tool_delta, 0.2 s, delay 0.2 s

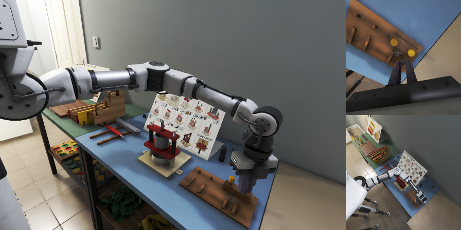R 241 377 366, 1 100 0, 99 -1 13, 14. Base. Camera 456, 2 38 92, 100 -6 0

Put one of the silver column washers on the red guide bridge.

R559437449501500500486
